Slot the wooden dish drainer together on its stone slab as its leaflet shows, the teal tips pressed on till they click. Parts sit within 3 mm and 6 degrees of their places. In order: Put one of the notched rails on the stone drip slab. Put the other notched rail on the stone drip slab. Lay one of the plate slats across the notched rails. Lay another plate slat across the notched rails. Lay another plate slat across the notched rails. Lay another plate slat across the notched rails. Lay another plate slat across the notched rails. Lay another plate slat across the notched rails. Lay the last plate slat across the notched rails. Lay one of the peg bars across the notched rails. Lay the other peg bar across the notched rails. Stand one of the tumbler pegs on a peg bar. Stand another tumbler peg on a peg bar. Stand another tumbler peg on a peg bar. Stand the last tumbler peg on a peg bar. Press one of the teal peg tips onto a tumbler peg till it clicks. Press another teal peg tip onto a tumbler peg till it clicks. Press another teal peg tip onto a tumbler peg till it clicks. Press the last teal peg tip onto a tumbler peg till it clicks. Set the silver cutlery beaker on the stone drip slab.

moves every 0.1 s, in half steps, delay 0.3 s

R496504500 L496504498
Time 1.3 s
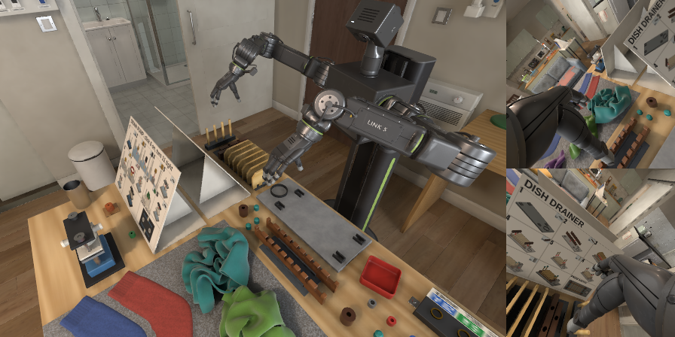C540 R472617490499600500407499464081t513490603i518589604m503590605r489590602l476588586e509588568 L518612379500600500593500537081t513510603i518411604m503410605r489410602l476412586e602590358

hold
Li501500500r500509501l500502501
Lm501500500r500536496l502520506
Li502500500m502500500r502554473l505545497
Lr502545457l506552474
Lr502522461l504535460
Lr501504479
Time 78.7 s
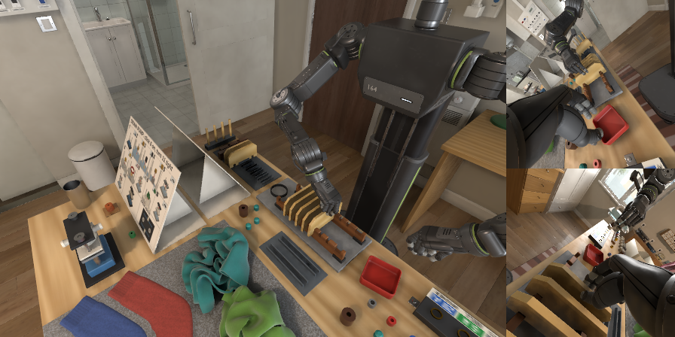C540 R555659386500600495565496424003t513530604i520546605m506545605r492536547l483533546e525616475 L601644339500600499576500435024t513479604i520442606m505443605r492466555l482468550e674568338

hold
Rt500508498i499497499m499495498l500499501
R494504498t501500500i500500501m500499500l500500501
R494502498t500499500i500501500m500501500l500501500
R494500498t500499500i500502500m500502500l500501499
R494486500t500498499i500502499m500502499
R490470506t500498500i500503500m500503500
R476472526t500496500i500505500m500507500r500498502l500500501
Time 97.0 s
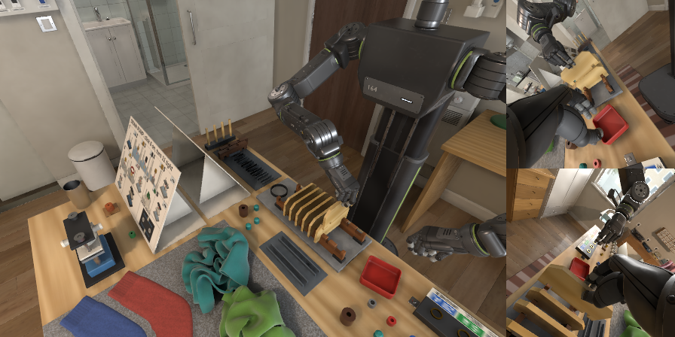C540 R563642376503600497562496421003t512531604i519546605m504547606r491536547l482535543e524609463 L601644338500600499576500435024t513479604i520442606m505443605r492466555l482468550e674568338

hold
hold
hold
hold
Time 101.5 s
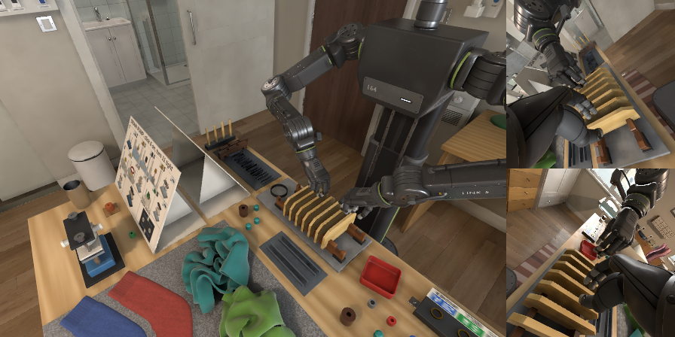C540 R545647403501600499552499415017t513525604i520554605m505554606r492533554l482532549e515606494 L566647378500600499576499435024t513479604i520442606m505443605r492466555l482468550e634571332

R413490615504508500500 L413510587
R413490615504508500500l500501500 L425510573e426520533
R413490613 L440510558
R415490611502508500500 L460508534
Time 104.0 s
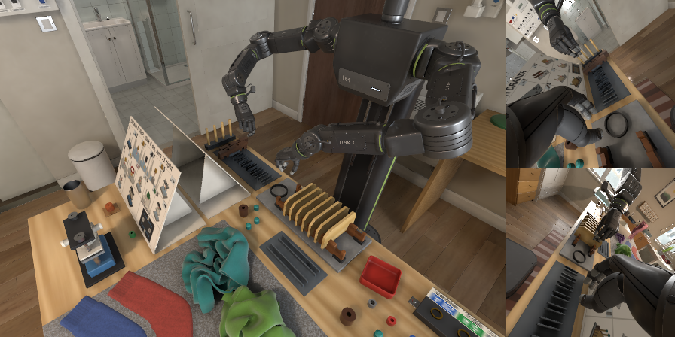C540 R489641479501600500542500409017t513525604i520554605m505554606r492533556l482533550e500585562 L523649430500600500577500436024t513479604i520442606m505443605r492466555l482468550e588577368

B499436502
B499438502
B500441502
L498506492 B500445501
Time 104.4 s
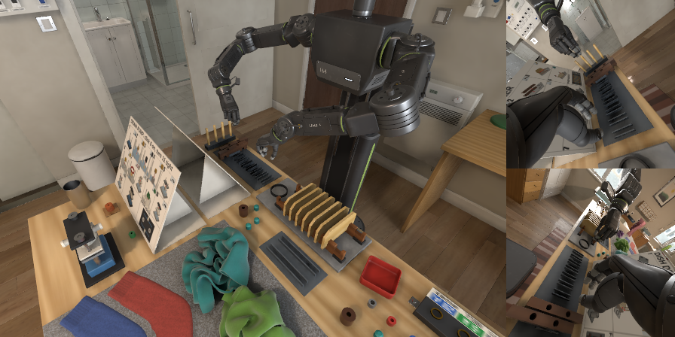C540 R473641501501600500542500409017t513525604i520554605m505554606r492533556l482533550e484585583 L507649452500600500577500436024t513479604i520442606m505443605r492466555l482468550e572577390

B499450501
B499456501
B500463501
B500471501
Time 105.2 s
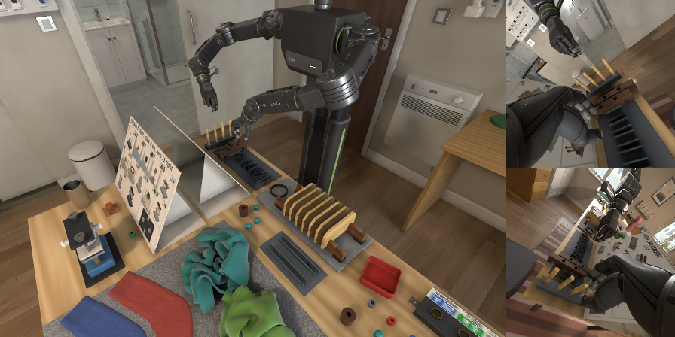C540 R451641529501600500543500410017t513525604i520554605m505554606r492533556l482533550e461585612 L485650480500600500577500436024t513479604i520442606m505443605r492466555l482468550e551577419

hold
hold
hold
hold
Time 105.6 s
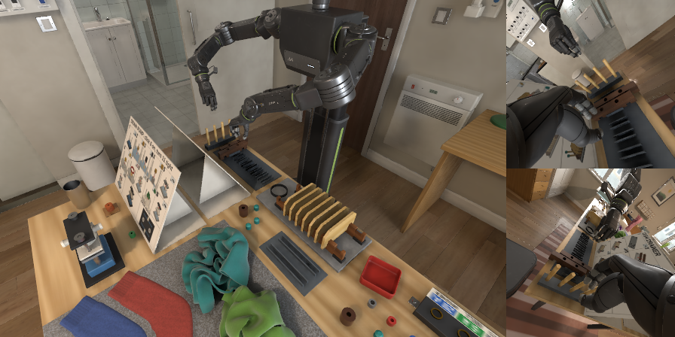C540 R450641530500600501543500410017t513525604i520554605m505554606r492533556l482533550e460585613 L485650481500600500577500436024t513479604i520442606m505443605r492466555l482468550e550577419

hold
hold
R500502494 L498518518498506496500t500501501i500499500m500499500
L500532546496510494500
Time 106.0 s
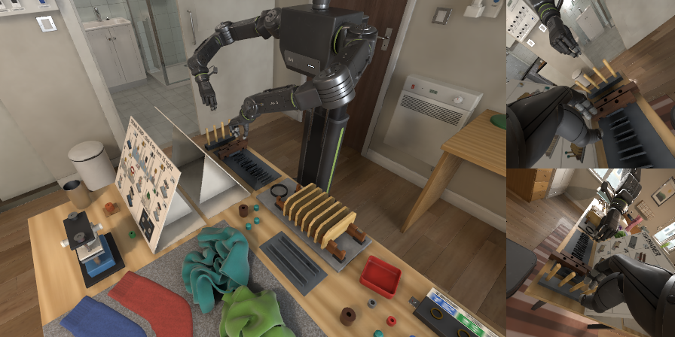C540 R450641530501600500543500410017t513525604i520554605m505554606r492533556l482533550e461585613 L484650481500600500577500436024t513479604i520442606m505443605r492466555l482468550e550577420

L501548578492516490500
R494504498 L503558600490520490500
L505566612488522488500
L505568616488524488500
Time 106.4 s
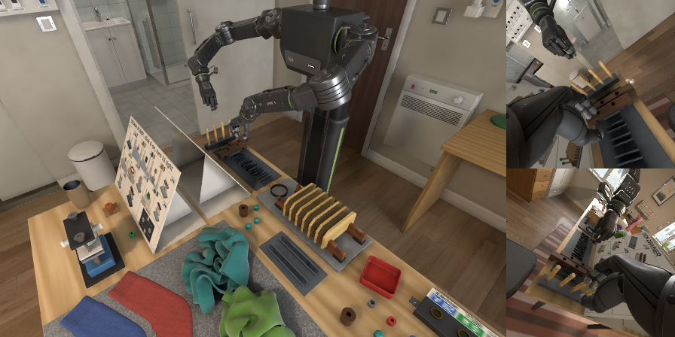C540 R451641530501600500543500410017t513525604i520554605m505554606r492533556l482533550e461585613 L485653488502600498574497433026t512480605i520441606m505442605r492466555l482468550e545580423

L505572606488522488500
L505574592490520490500
L504574562
L500570532
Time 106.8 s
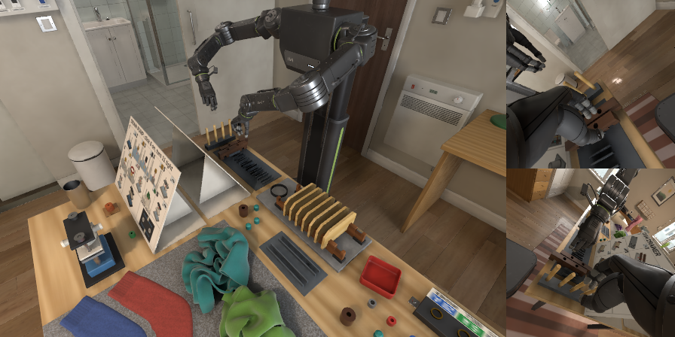C540 R450641530501600500543500410017t513525604i520554605m505554606r492533556l482533550e461585613 L486664506509599490565487425026t513480605i520441606m505442605r492466555l482468550e533588435

L498550510
L498530500
Le498502504
hold
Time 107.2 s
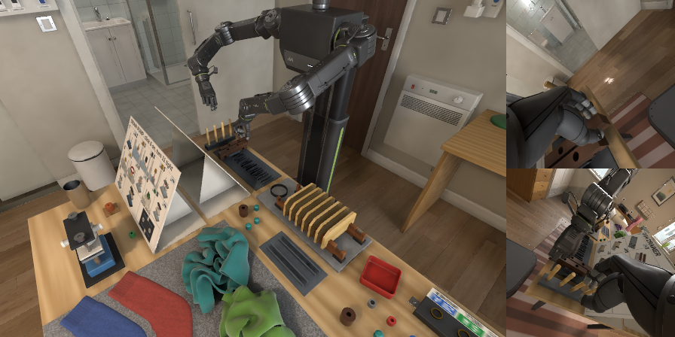C540 R450641530501600500543500410017t513525604i520554605m505554606r492533556l482533550e460585612 L487675515511599487560483422026t513480605i520441606m505442605r492466555l482468550e529595444

hold
hold
L496506496t500493500i500506500m500505500
L494506496
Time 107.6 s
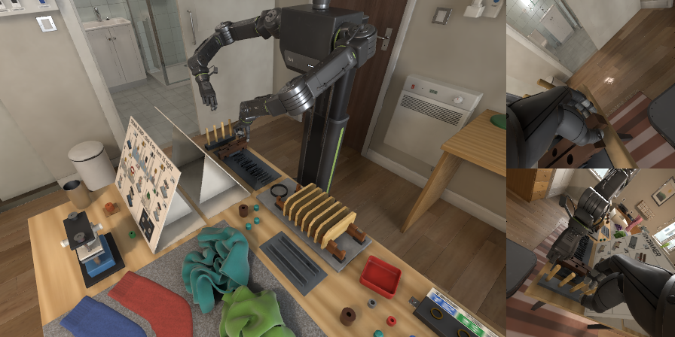C540 R450641530501600500543500410017t513525604i520554605m505554606r492533556l482533550e461585612 L487676515510599487560484422026t513480605i520441606m505442605r492466555l482468550e529595445

Li500506500m500505500
L496506496t500499500i500502500
L496506496t500493498i500503499m500502499
Lt501487496i499505498m500504498r500500498l500500498
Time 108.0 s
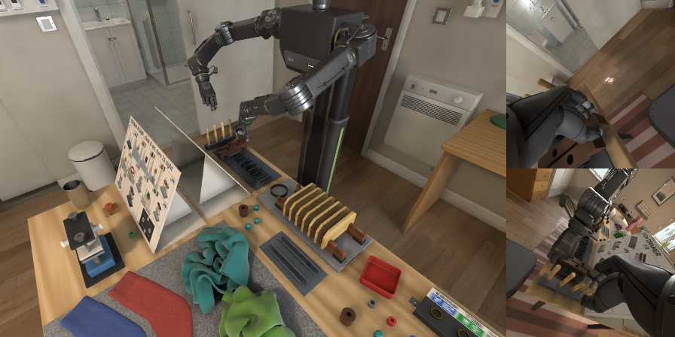C540 R450641530501600500543500410017t513525604i520554605m505554606r492533556l482533550e461585612 L487676515510599487560484422018t513476605i520446606m505446605r492466555l482468550e529595445

Lt501483494i499507497m499506497
L498506498t501485495r500500497l501500498
L508506504i499508498l501500498
L520504514m500507498r500500498
L530504522r500500498l500500498
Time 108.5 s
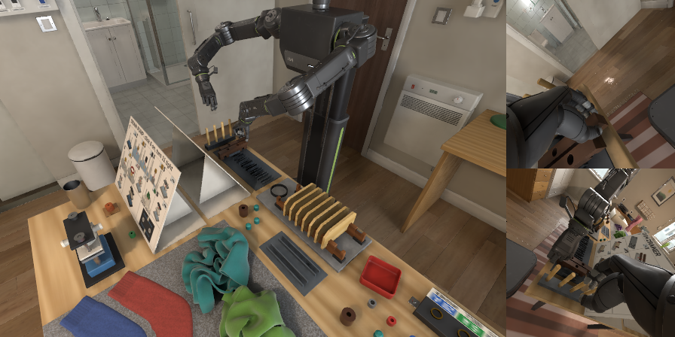C540 R450641530501600500543500410017t513525604i520554605m505554606r492533556l482533550e461585612 L487676515510599487560484422016t513474604i520446605m505446605r492466553l482468548e529595445

L534504524
L534504524r500500498l500500498
L530504522
L520504514r500500498l500499498
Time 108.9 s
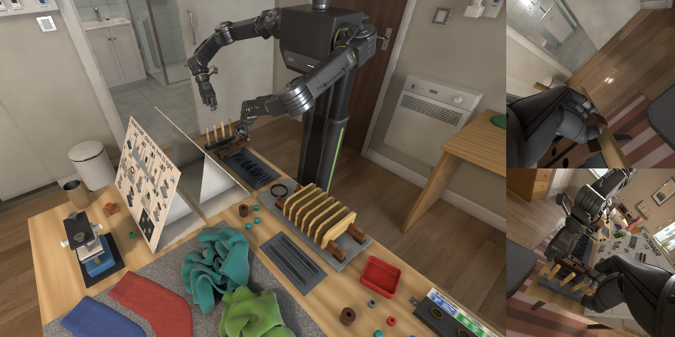C540 R450641530501600500543500410017t513525604i520554605m505554606r492533556l482533550e461585612 L490676518510599487560484422016t512474604i520446606m505446605r492466551l483468546e530597445

hold
hold
Lr499499499l500499499
hold
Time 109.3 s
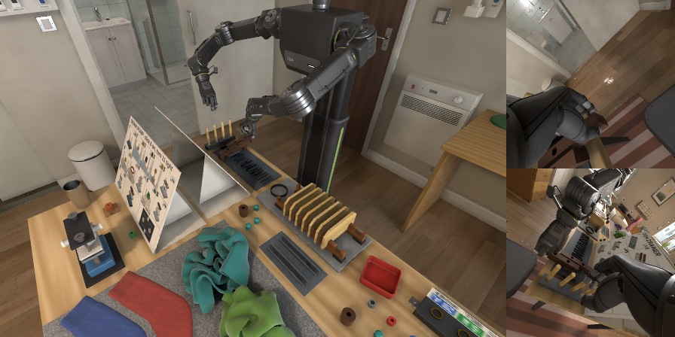C540 R450641530501600500543500410017t513525604i520554605m505554606r492533556l482533550e461585612 L495676521510599487561484422016t512474604i520446606m505446605r492466549l482467544e531599445

hold
Lt501493499i500504499m500504499
Lt501500500i500501500m500501500r501501500l500501500
Lt500501500i500499500m500499500
Lt500501500i500498500m500498500
Lt500501500i500497500m500497500
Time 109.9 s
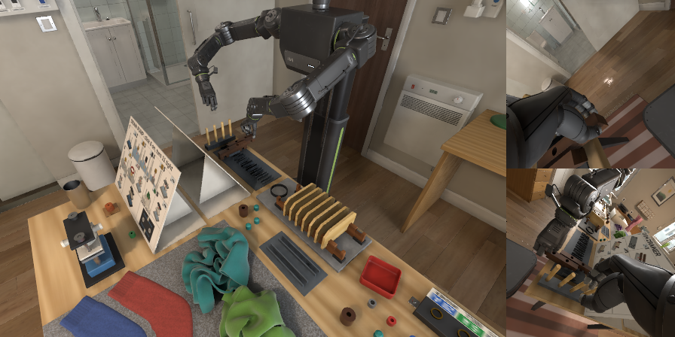C540 R450641530501600500543500410017t513525604i520554605m505554606r492533556l482533550e460585612 L495676521510599487560484422017t512475605i520446606m505446606r492466548l482466543e531599445

Lt500502500i500497500m500497500
Lt500503500i500497500m500497500
Lr500500501l501500501
Lr499500503l501500502
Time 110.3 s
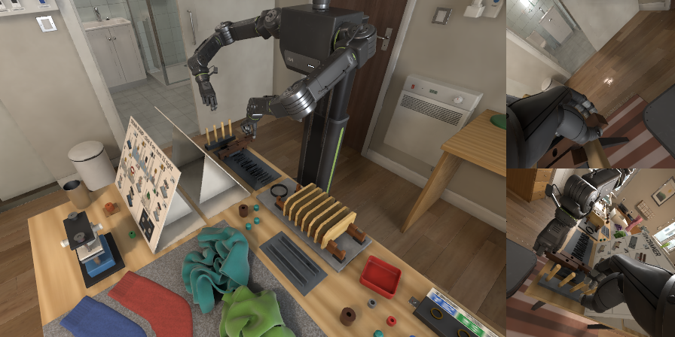C540 R450641530501600500543500410017t513525604i520554605m505554606r492533556l482533550e461585612 L495676521510599487560484422022t512477605i520443606m505443606r492467548l482467543e531599445

Lr499499505l500500505
hold
Lr500500503
L488504490m500501500r500500502
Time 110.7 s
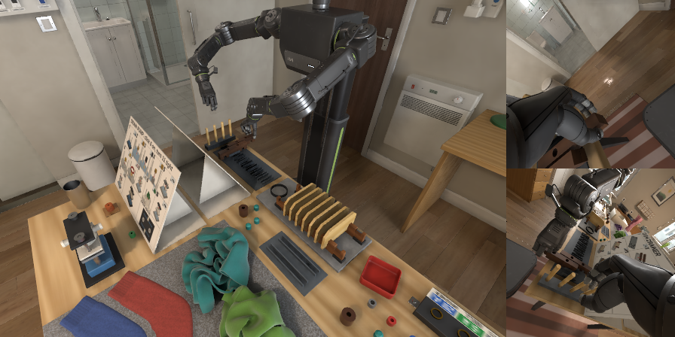C540 R450641530501600500543500410017t513525604i520554605m505554606r492533556l482533550e461585612 L495676521510599487560484422026t512479605i520441606m506441606r492467551l482467545e531599445

L472506478r500500502l500500501
L456506466r500500502l500500501
L448506460
L456506464l501500501
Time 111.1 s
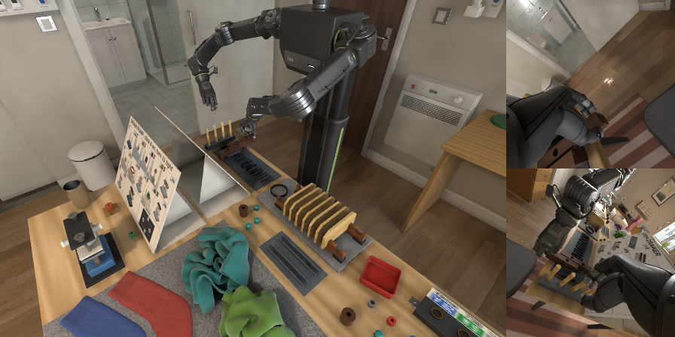C540 R450641530501600500543500410017t513525604i520554605m505554606r492533556l482533550e460585612 L494676520510599487560484422026t512479605i520441606m506441606r492466554l482467548e530598445

L472506476
L486506488
hold
hold
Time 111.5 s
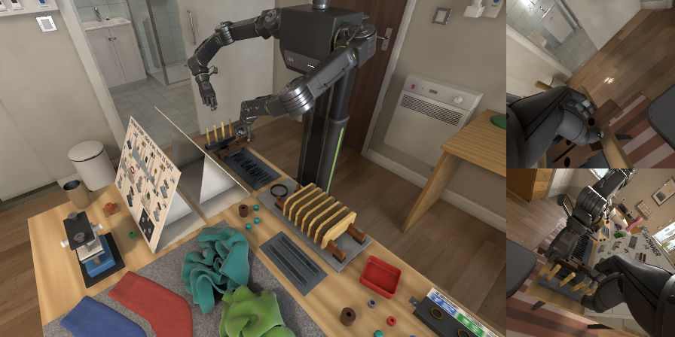C540 R450641530501600500543500410017t513525604i520554605m505554606r492533556l482533550e460585612 L487676515510599487560484422026t512479605i520441606m505442606r492466555l482467550e529596445

hold
Rt500496500i500503500m500504499 Lt500494500i500507500m500506500
hold
Rt500497500m500503500 Lt500494500i500507500m500506500
Lt500498499i500503499m500502499
Lt501489497i499506498m499505498r500500499l500500499
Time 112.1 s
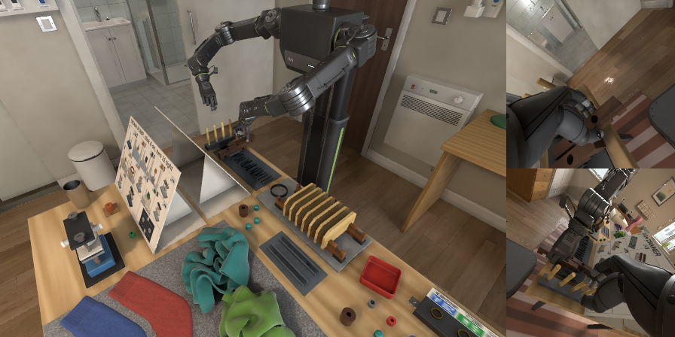C540 R450641530501600500543500410020t513523604i520555605m505555605r492533556l482533550e461585612 L487676515510599487560484422021t512477605i520444606m506444606r492466556l482467550e529596445

Lt502480493i498509497m499509496r500500497l500500498
Lt503475490i498511496m499511495
Ll500500498
Lt503477492i498512496m500512495r500500498l501500498
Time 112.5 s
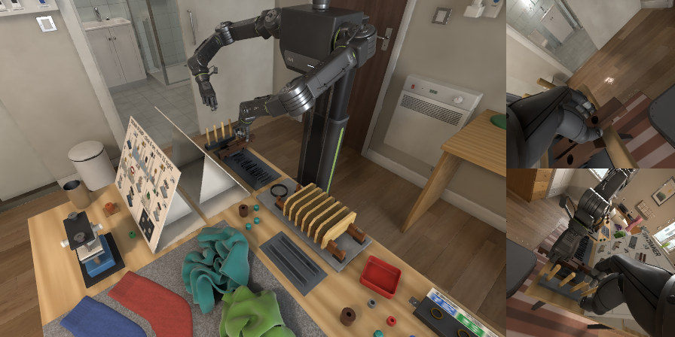C540 R450641530501600500543500410024t513521604i520557605m505558605r492533556l482533550e461585612 L487676515510599487560484422017t512476605i520447606m505446606r492466555l482467549e529596445

Lt503478492r500500498
Lr500500498l500500498
hold
Lr500500498l500500498
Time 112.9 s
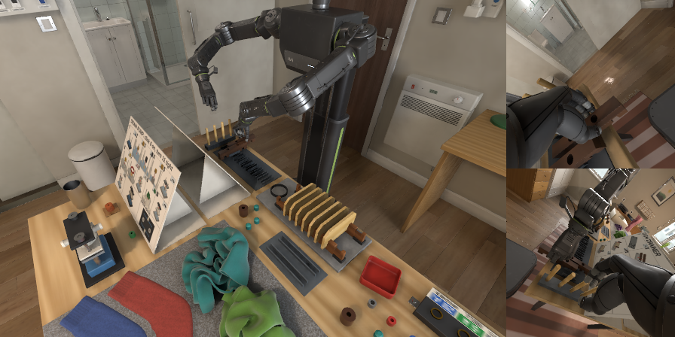C540 R450641530501600500543500410024t513521604i520557605m505558605r492533556l482533550e461585612 L487676515510599487560484422015t512474604i519447606m506446606r492466552l483467546e529596445

hold
L498496496e496490498
L498478496r500499498l500499499
R502510486502498500500 L498456496
R514524470504494502500 L498438496
R530542446506490504500 L504434484
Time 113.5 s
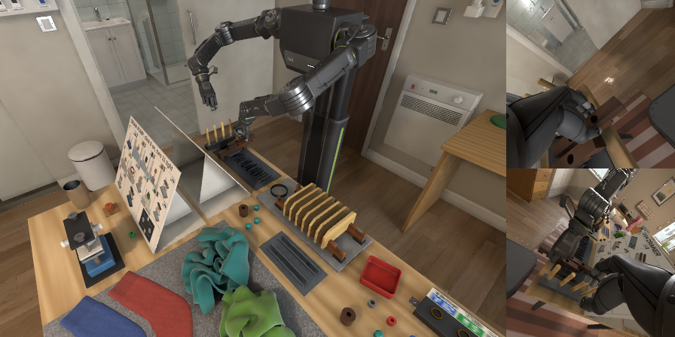C540 R450641530501600500543500410024t513521604i520557605m505558605r492533556l482533550e461585612 L487675515510599487560484422015t512474604i519447606m506446606r492466549l482467544e529594444

R545560426508488506500 L514444464
R555570412510486506500 L528462434
R559574406510484508500 L541478408
R561576404510484508500 L551490390e575464419
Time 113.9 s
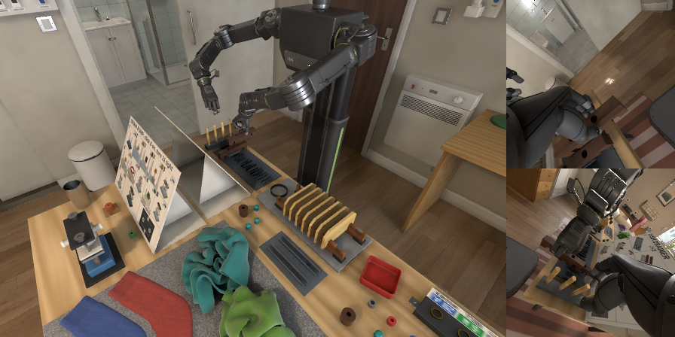C540 R455646523499600503547503412024t513521604i520557605m505557605r492533556l482533550e459590606 L488664513510599487560484422015t512474604i519447606m506446606r492466548l482466544e530588439

R561576402510484508500 L557496380502502500500e587462419
R557578408510484508500 L559500378e597460421
R551582416510484508500 L561500374e605460427
R540582434508488508500 L559500374e606458435
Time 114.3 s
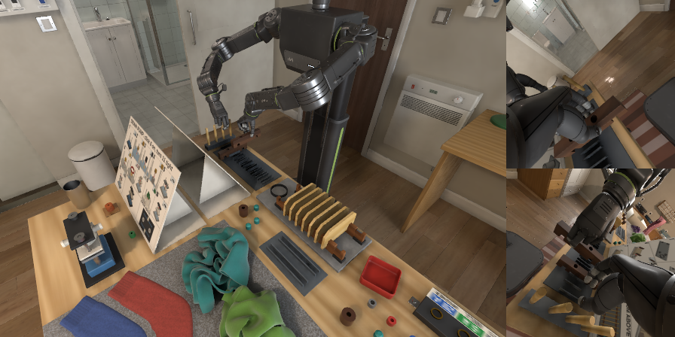C540 R465659508495599509555510417024t513521604i520557605m505557605r492533556l482533550e457602591 L496661497509599488561485422015t512474604i519447606m506446606r492466548l482466544e540582427

R524578458 L559500372502500498500e616460441
R510562480 L559500374e630478449
R500540492 L559500374
R496520498 L561500374502502500500e644488467
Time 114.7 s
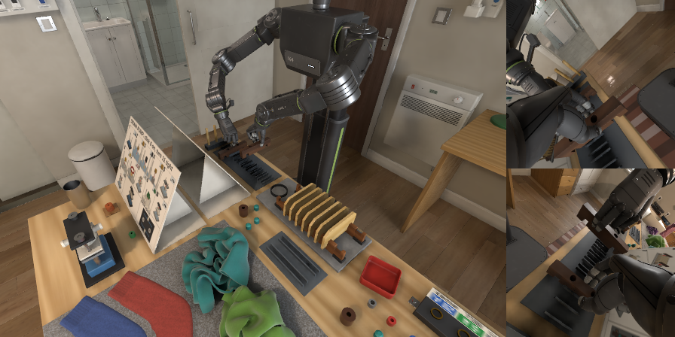C540 R473671497490599514560517422024t513521604i520557605m505557605r492533556l482533550e459611576 L506660477508599488560486422015t512474604i519447606m506446606r492466548l482466544e556576416

L561500374e646492477
L561500372e642492487
L561500372502500498500e634486495
L559500374e622486503
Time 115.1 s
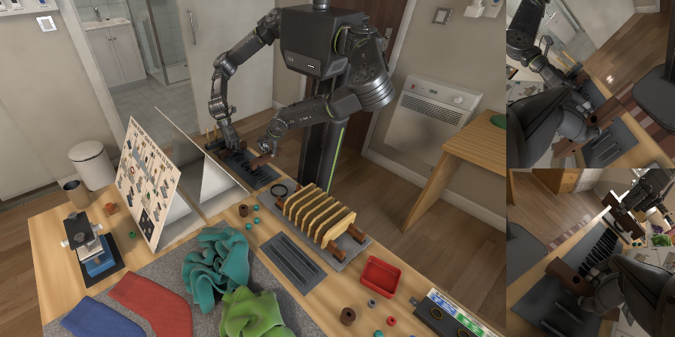C540 R473676496490599514560517422024t513521604i520557605m505557605r492533556l482533550e460612575 L517659457507599490560487421015t512474604i519447606m506446606r492466548l482466544e577574411

L559500374502500500500e616486509
L557500378e600484511
R496506498 L555502386
L543510408
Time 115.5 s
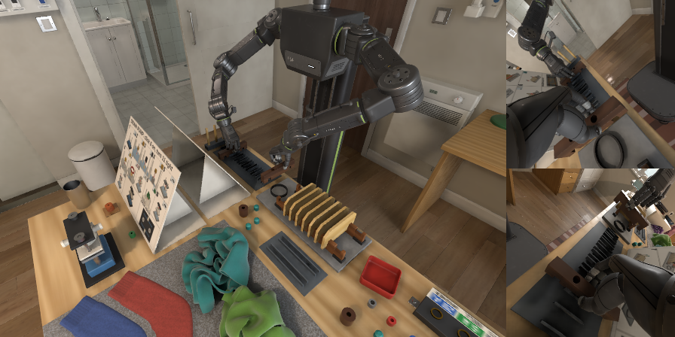C540 R473675496490599513560517422024t513521604i520557605m505557605r492533556l482533550e460612575 L527658437507599491560489421015t512474604i519447606m506446606r492466548l482466544e593574410

L526524438i499512496m499513494r500499499l500499499
L512530464500500498500
hold
hold
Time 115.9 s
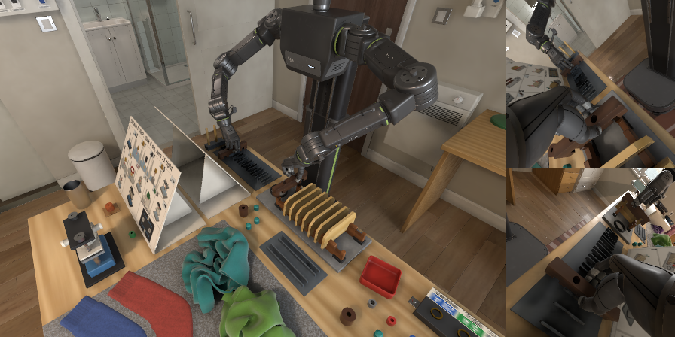C540 R474676496489599513560517422024t513521604i520557605m505557605r492533556l482533550e460613575 L535659421506599492560489421015t512474604i520447606m506446606r492465548l482466543e600574411

hold
hold
Lm498513494r499499500l501501503
hold
L498506496
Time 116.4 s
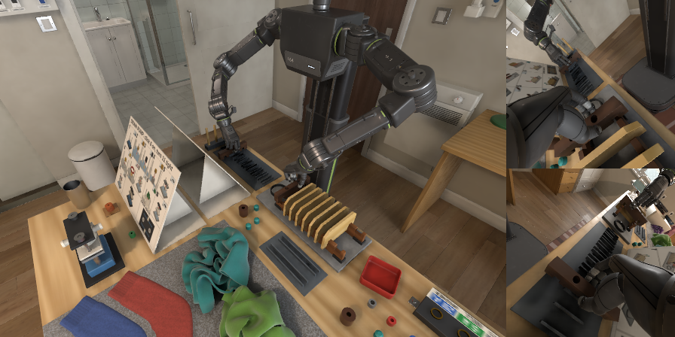C540 R474676496490599513560517422024t513521604i520557605m505557605r492533556l482533550e460613575 L536661420507599492560489421015t512474604i521447606m506446606r492465547l482465543e599575411

Ll501501502
hold
Ll501501502
hold
hold
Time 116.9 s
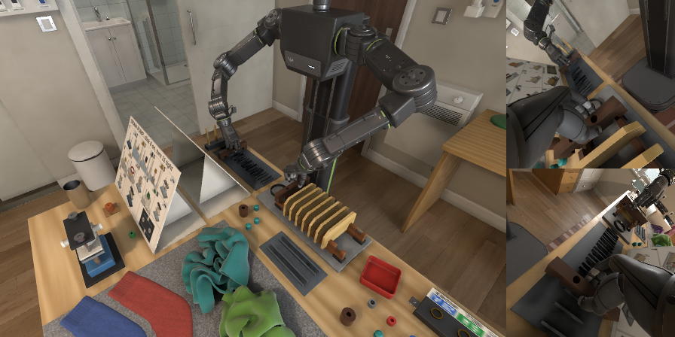C540 R474676496490599513560517422024t513521604i520557605m505557605r492533556l482533550e460613575 L536661420507599492560489421015t512474604i520447606m504447606r491464547l483467546e599575411

hold
L496508496
L496514496500498500500
L496518496
L498520496
L498522496
L498524496
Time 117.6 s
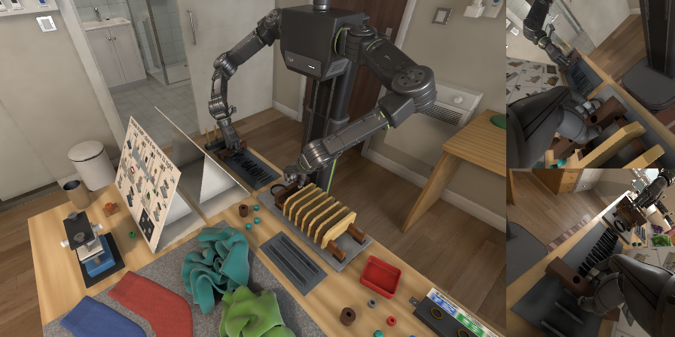C540 R474676496490599513560517422024t513521604i520557605m505557605r492533556l482533550e460613575 L536662420507599492561489422015t512474604i520447606m504447606r491464547l483467547e599576411

L498524496
L498524496
L498526496500500502500
L500528496498500504500
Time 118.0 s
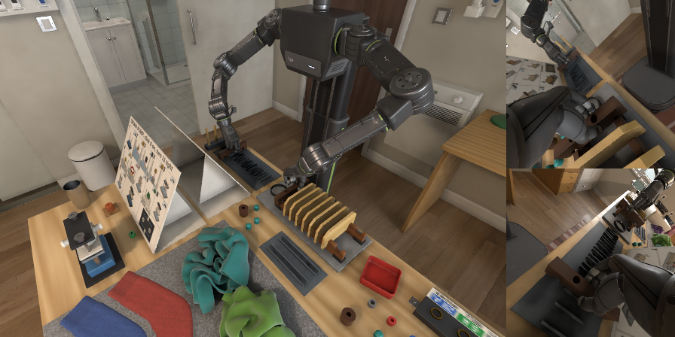C540 R474676496490599513560517422024t513521604i520557605m505557605r492533556l482533550e460613575 L536665420507599492561489422015t512474604i520447606m504447606r491464547l483467547e598577411

L500526494498500504500
L500522494498500504500
hold
hold
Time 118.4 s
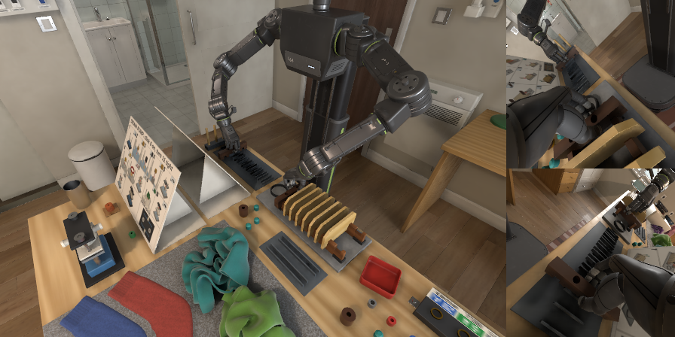C540 R474676496490599513560517422024t513521604i520557605m505557605r492533556l482533550e460613575 L536669420505600491561490422015t512474604i520447606m504447606r491464547l483467547e598579411

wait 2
R494508498t500505500i500496500m500495500 Lt501488496i499506498m500507497l500501500
R494510498 L498504496t500499500i500501500m500501500l500500501
Rm500495500 Lt500501500i500499500m500499500l500499500
Rt500499500i500501500m500499499 L498500496t500501500i500498500m500498500l500499500
